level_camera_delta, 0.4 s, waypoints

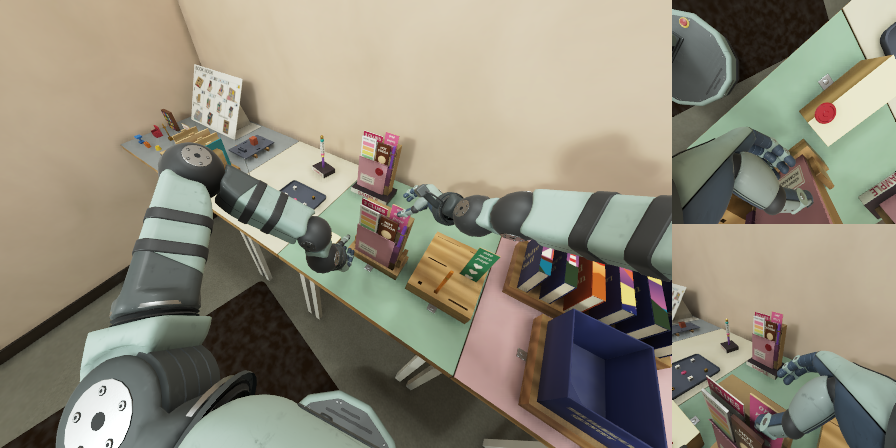R 171 408 421, -57 75 34, 47 -4 88, 50, tips 12 8 104, 20 70 105, 5 71 105, -9 34 55. L 30 566 409, 43 28 86, 6 -96 28, 29, tips 12 -8 105, 18 -49 104, 3 -51 105, -9 -48 98. Base. Camera 672, 0 75 66, 100 0 0

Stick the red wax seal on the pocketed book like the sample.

R500500500501500499501t500500500i500500500m500500500r500500500 L494498498495498503501t500500500i500500500m500500500r500500500 B500500500
